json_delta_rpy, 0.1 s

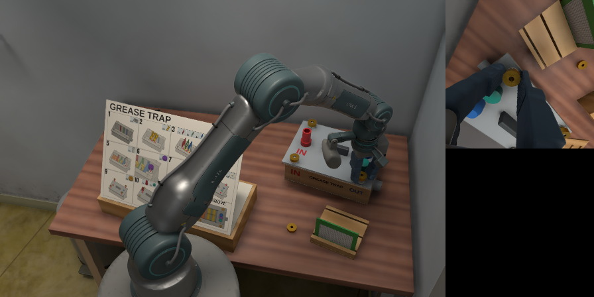R 232 -573 144, 1 0 -100, 4 100 0, 27. Base. Camera -573 -78 1197, 69 -10 -72, -20 -98 -6

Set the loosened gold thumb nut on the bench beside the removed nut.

{"arm": {"position": {"x": 0.3, "y": -0.3, "z": 7.5}, "rotation": {"roll": 0.1, "pitch": 0.1, "yaw": -0.9}, "grip": 0.26}}
